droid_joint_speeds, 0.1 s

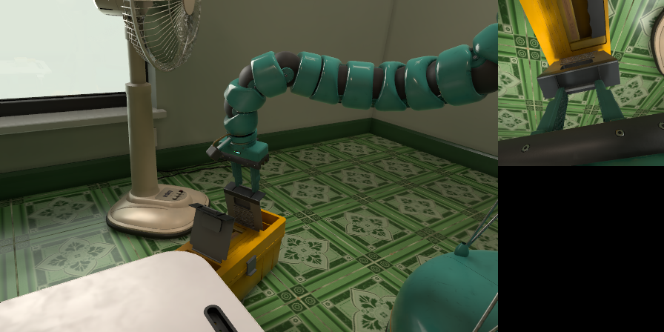R joints -39 9 30 15 40 -36 -57, 622 -234 277, -9 -22 -97, 93 -37 0, 40. Torso joints 233. Camera 471 554 663, 17 -91 -39, -98 -21 5

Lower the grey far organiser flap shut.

[0.37, -0.08, 0.04, 0.12, 0.41, 0.01, 0.07, 0.67, 0.000]
